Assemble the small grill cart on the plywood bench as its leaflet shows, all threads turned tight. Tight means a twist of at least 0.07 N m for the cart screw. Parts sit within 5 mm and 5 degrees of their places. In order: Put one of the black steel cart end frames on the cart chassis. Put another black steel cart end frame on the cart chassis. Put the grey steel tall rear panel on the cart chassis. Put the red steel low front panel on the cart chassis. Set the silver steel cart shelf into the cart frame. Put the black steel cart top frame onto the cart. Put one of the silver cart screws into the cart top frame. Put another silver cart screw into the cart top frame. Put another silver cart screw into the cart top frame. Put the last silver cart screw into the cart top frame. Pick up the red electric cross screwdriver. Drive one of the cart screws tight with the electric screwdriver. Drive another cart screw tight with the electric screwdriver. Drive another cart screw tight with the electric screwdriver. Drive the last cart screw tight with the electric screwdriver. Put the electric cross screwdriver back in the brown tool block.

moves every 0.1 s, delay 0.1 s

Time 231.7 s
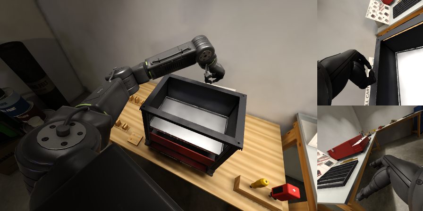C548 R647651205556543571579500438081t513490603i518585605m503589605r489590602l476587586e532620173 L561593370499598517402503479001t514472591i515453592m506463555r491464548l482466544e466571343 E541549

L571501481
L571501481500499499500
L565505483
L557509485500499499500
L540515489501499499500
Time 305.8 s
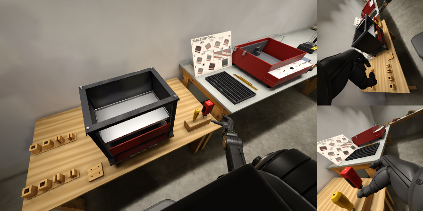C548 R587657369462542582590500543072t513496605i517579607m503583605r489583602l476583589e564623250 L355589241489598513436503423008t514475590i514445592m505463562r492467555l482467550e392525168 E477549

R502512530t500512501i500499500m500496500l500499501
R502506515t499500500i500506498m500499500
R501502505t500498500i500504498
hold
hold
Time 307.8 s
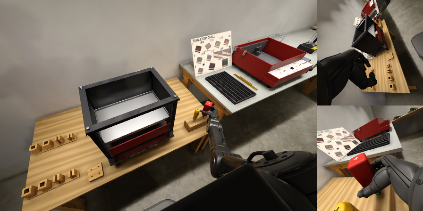C548 R580671396464542583591500540068t513498604i517579606m503579606r489580602l477580590e557618288 L355589241489598513436503423008t514475590i514445592m505463562r492467555l482467550e392525168 E477549

Rt500505500i500496500m500496500r500495500l500495502
Rt500506500
Rt500506500m500495500r500495500l500495501
Rt500506500i500496500m500495500r500495500l500495500
Rt500506500m500495500r500495500l500496500
Rt500506500i500496500m500495500r500495500l500495500
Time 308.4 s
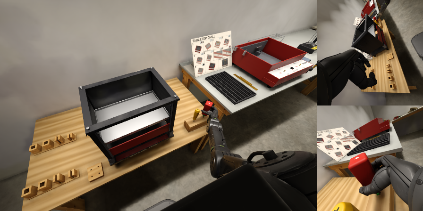C548 R580671396464542583591500540058t513504604i517575606m503574606r489574602l477573592e557618288 L355589241489599513436503423008t514475590i514445592m505463562r492467555l482467550e392525168 E477549

Rt500505500i500496500m500495500r500495500l500494500
Rt499500500m500495500r500499500
Ri500496500m500494500l500495500
Ri500496500m500499500l500494500
Rt500501500i500496499
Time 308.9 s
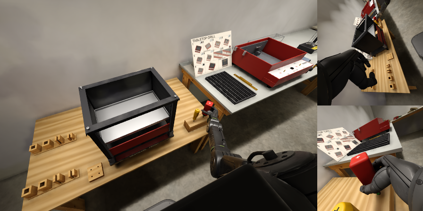C548 R580671396464542583591500540049t513506604i517570606m504567606r489571602l477565592e557618288 L355589241489599513436503423008t514475590i514445592m505463562r492467555l482467550e392525168 E477549

Ri500495499l500495500
Ri500495500l500495500
Ri500496500l500495500
Rt500511500m500497499r500499500l500503500
Rt502531495i500488498m500491498r500496500
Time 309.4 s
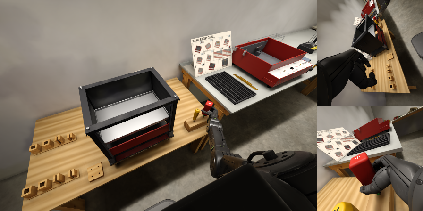C548 R580671396464543583591500540047t513506604i517564605m504568606r489571602l477557592e557618288 L355589241489599513436503423008t514475590i514445592m505463562r492467555l482467550e392525168 E477549

Rt504547484i500479494m500487496r500494500
Rt505549480i500475492m500486496r500493499
Rt504549479i500473491m500483495r501492499
Ri499474492l500498500
hold
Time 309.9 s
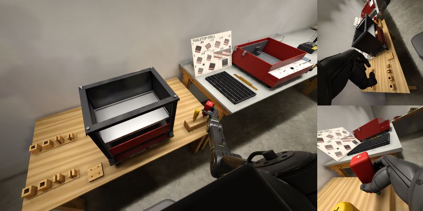C548 R580671396464543583591500540041t514510605i519562604m503566605r489570602l477562592e557618288 L355589241489599513436503423008t514475590i514445592m505463562r492467555l482467550e392525168 E477549

hold
hold
hold
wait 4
R501487498
R501475498
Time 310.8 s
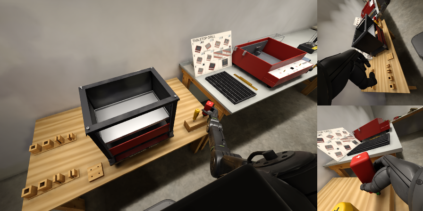C548 R580671396464543583591499540041t514510605i516562604m503566605r489570602l476560592e557618288 L355589241489599513436503423008t514475590i514445592m505463562r492467555l482467550e392525168 E477549

R501462499
R501457498
R500453497
R500450495501498500500
R498444490501495500500e513505475
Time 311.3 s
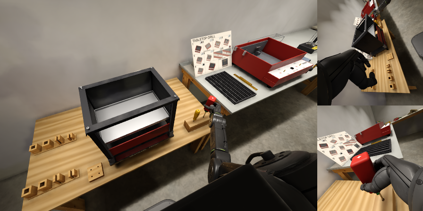C548 R580656396464543583591500540041t513510605i516562604m503566605r489570602l476560592e554621281 L355589241489599513436503423008t514475590i514445592m505463562r492467555l482467550e392525168 E477549

R496438483501491500500t503548479m501484496
R493433477501488500500
R491431474500486500500
R489430473500485500500
R488431473500484500500
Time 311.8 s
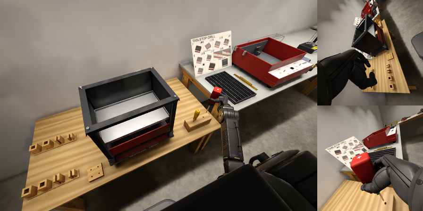C548 R578632389454543578586499551041t512510605i516562604m503565605r489570602l476560592e563622270 L355589241489599513436503423008t514475590i514445592m505463562r492467555l482467550e392525168 E477549

R489431473500484500500
R489431473501484500500e550479486
R489430474501484501500
R488430474500484501500
R486431474500483500500
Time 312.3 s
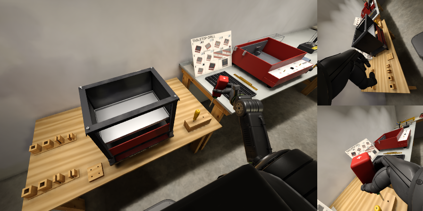C548 R573605378439543567574499568041t512510605i516562604m503565605r489570602l476560592e581616263 L355589241489599513436503423008t514475590i514445592m505463562r492467555l482467550e392525168 E477549

R483432475500482500500
R476434476500480500500
R470436478500478500500
R463441480500476500500
R458447483500475500500e525469526
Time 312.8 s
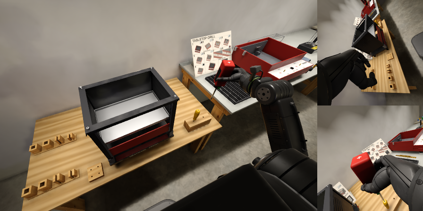C548 R563579368424543549554500584041t512510605i516562604m503565605r489570602l476560592e595606265 L355589241489599513436503423008t514475590i514445592m505463562r492467555l482467550e392525168 E477549

R453455487500475500500e521469530
R449461490500475500500e518469533
R446467492500475501500
R444471494500475501500
R442473495500475501500
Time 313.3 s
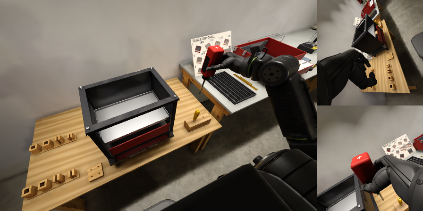C548 R543563362412544521523500597041t512510605i516562604m503565605r489570602l476560592e603594277 L355589241489599513436503423008t514475590i514445592m505463562r492467555l482467550e392525168 E477549

R442475496500475501500
R444479497500476501500
R449486497500478501500
R465500498500485501500
R481513499
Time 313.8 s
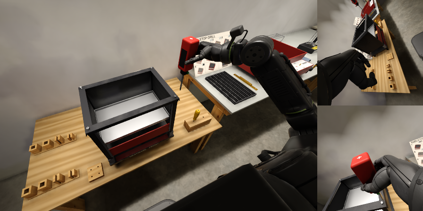C548 R520556359410543490490501599041t512510605i516562604m503565605r489570602l476560592e606579293 L355589241489599513436503423008t514475590i514445592m505463562r492467555l482467550e392525168 E477549

R494515500
hold
R502503500501500500500
hold
hold
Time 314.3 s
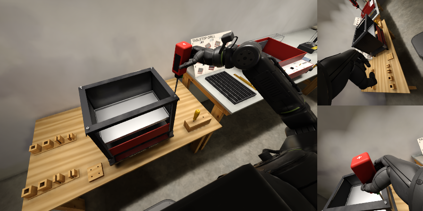C548 R517560359411543487485500599041t512510605i516562604m503565605r489570602l476560592e604579294 L355589241489598513436503423008t514475590i514445592m505463562r492467555l482467550e392525168 E477549

R501499499500500500500
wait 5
R500499499
R500500499500500499500
R499501498
R499502498501500498500
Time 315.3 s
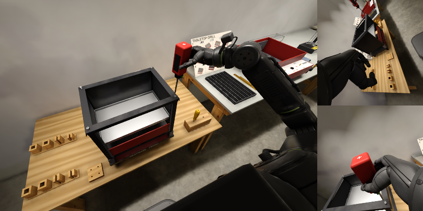C548 R517560359411544487485500599041t512510605i516562604m503565605r489570602l476560592e605579294 L355589241489599513436503423008t514475590i514445592m505463562r492467555l482467550e392525168 E477549

R499503498501500497500
R499503498
R499503498500500498500
R499503498
R500503498
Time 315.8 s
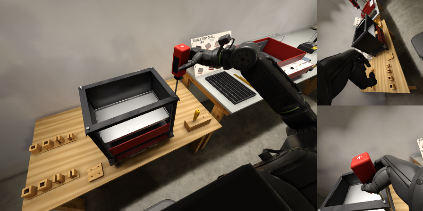C548 R516562359412546487485500599041t512510605i516562604m503565605r489570602l476560592e605579294 L355589241489599513436503423008t514475590i514445592m505463562r492467555l482467550e392525168 E477549

R501503499
R501503499
R501502499
R501502499t505549479m501485496r500492500
R501502499
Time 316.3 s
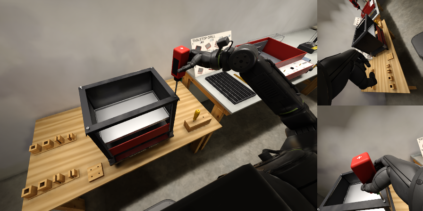C548 R516564359412546487485500599041t512510605i516562604m503565605r489570602l476560592e605579294 L355589241489599513436503423008t514475590i514445592m505463562r492467555l482467550e392525168 E477549

R501502499
hold
R501501498
hold
R501502499
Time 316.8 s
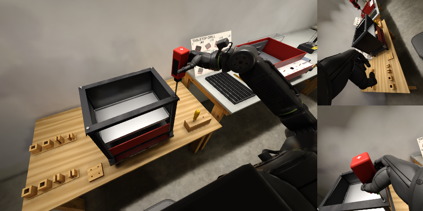C548 R516564359412546487485500599041t512510605i516562604m503565605r488570602l476560592e605580294 L355589241489599513436503423008t514475590i514445592m505463562r492467555l482467550e392525168 E477549

hold
hold
hold
hold
R500503499
R500504499
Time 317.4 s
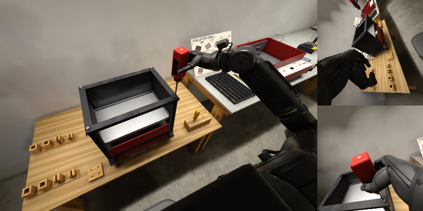C548 R516564359412546487485500599041t512510605i516562604m504565605r488570602l476560592e605580294 L355589241489599513436503423008t514475590i514445592m505463562r492467555l482467550e392525168 E477549

R501505499
hold
hold
R500505500
hold
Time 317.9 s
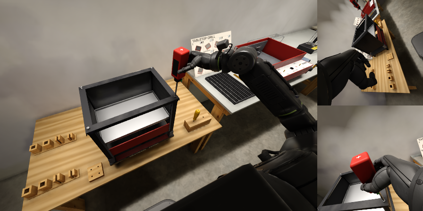C548 R516565359412546487485499599041t513510605i517562604m504565605r489570602l476560592e605581294 L355589241489598513436503423008t514475590i514445592m505463562r492467555l482467550e392525168 E477549

hold
hold
R501505500
hold
hold
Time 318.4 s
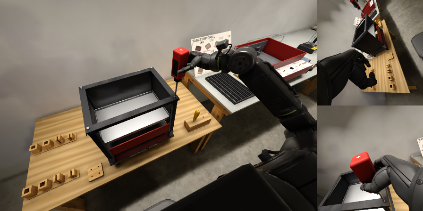C548 R516565359412546487485499599041t513510605i517562604m504565605r489570602l476560592e605581294 L355589241489598513436503423008t514475590i514445592m505463562r492467555l482467550e392525168 E477549

hold
hold
R500505499
hold
hold
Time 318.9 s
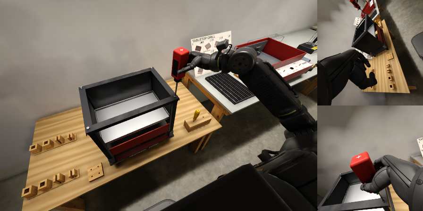C548 R516565359412546487485499599041t513510605i517562604m504565605r489570602l476560592e605581294 L355589241489598513436503423008t514475590i514445592m505463562r492467555l482467550e392525168 E477549

R501505500
R501505500
hold
Rt502548479i500475493r501492499
R500505500
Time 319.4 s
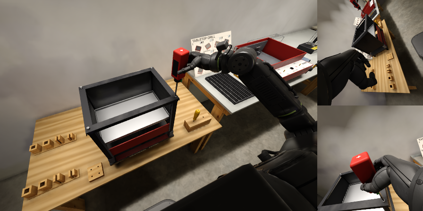C548 R516565359412546487485499599041t513510605i517562604m504565605r489570602l476560592e605581294 L355589241489598513436503423008t514475590i514445592m505463562r492467555l482467550e392525168 E477549

hold
R500505500
hold
R501505500
hold
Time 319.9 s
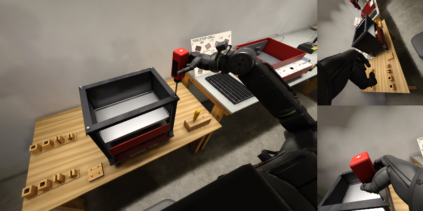C548 R516566359412546487485499599041t513510605i517562605m504565605r489570602l476560592e605581294 L355589241489598513436503423008t514475590i514445592m505463562r492467555l482467550e392525168 E477549

R501505500
hold
hold
R500505500
hold
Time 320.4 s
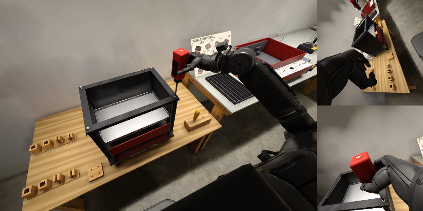C548 R516566359412546487485499599041t513510605i517562605m504565605r489570602l476560592e605581294 L355589241489598513436503423008t514475590i514445592m505463562r492467555l482467550e392525168 E477549

R501506500
R501505500
hold
hold
hold
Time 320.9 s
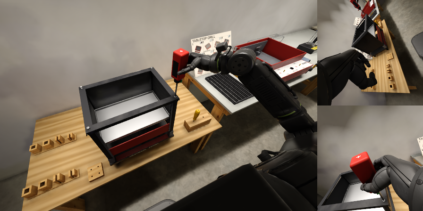C548 R516566359412546487485499599041t513510604i517562605m504565605r490570602l476560592e605581294 L355589241489598513436503423008t514475590i514445592m505463562r492467555l482467550e392525168 E477549

hold
hold
hold
hold
hold
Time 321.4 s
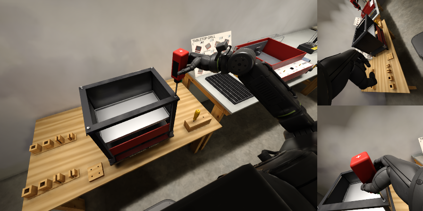C548 R516566359412546486484500599041t512510604i518563605m504566606r490571602l476560592e605581294 L355589241489599513436503423008t514475590i514445592m505463562r492467555l482467550e392525168 E477549

hold
R502495501
R502486501
R502476501
R500468499
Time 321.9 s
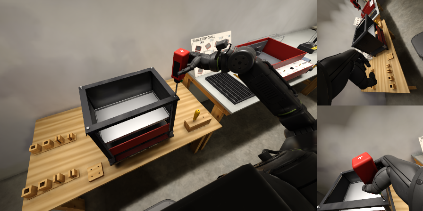C548 R515565359413547485484501599040t508510604i516562605m504565606r489571602l476560592e605580294 L355589241489599513436503423008t514475590i514445592m505463562r492467555l482467550e392525168 E477549

R488466491502500501500t510548480i501475492m500485495r501493499l501497500
R471474481501498500500
R453485474501496500500
R442492470500495500500i499477493l500499500
R436497468500494500500
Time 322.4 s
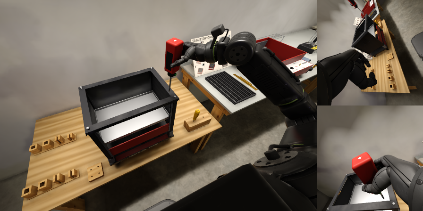C548 R506555354413546484482500598040t509510604i518560604m504565605r489571602l477559592e604573300 L355588241489598513436503423008t514475590i514445592m505463562r492467555l482467550e392525168 E477549

R434498466500493500500
R433498464501493500500
R432498463501493500500
R432498463501493500500
R432498463500493500500t506549480r501493500l500501500
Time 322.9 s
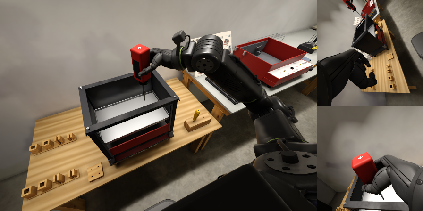C548 R480555341415547477474500596040t509510604i517561604m503564605r489571602l477559592e586579314 L355589241489599513436503423008t514475590i514445592m505463562r492467555l482467550e392525168 E477549

R432499464500493500500
R432499464500493500500
R432499463500493500500l501499500e434496519
R433498463500493500500e435492515
R434499464500493500500e436491510
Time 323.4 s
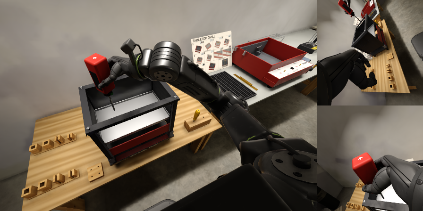C548 R453555327417547469465500594040t508510604i517560604m503565605r489571602l477559592e559584324 L355589241489599513436503423008t514475590i514445592m505463562r492467555l482467550e393525167 E477549

R438500466500494500500e437496504
R452508473500495501500e453503498
R468515481
R485515490
R495509495500499500500t506549480l500498500
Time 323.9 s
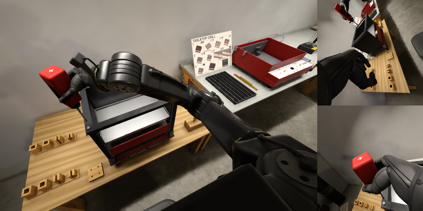C548 R432558316419546463458500591040t508510604i517560604m503565605r489571602l477559592e538583326 L356589241489599513436503423008t514475590i514445592m505463562r492467555l482467550e393525168 E477549

hold
hold
hold
Rl501499500
hold
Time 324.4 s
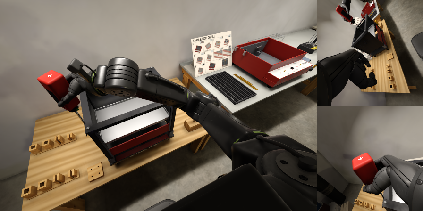C548 R431559316420546462458500591040t507510604i517560604m503565605r489572602l476559592e537583325 L356588241489599513436503423008t514475590i514445592m505463562r492467555l482467550e393525168 E477549

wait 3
R502499500
R501500500500500499500
R501502500499500499500
R501503500498500498500
R501504500498500498500
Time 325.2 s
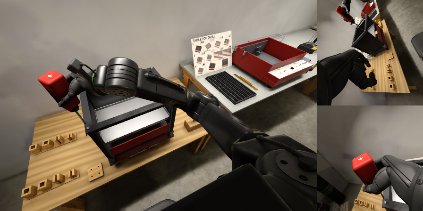C548 R431560316420547462458501591040t507510604i517560604m503565605r489572602l477560592e537583325 L356588241489599513436503423008t514475590i514445592m505463562r492467555l482467550e393525168 E477549

R500504500498500498500
R500504500498500498500
R501503499
R502503499
R502503499
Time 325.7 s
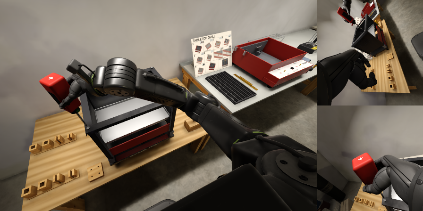C548 R431562316421548461458505591040t507510604i517560604m503565605r489572602l477560592e536584325 L356588241489599513436503423008t514475590i514445592m505463562r492467555l482467550e393525167 E477549

R502503499
R502502499
R502502499
R502502499
R502502500
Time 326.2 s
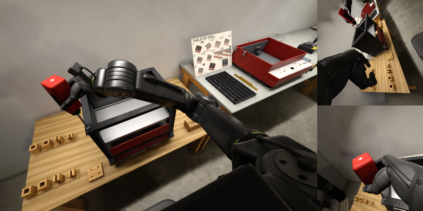C548 R431563316421548461458505591040t507510604i517560604m503565605r489572602l477560592e537585325 L356588241489599513436503423008t514475590i514445592m505463562r492467555l482467550e393525168 E477549

R502503500
hold
R501503500
hold
hold
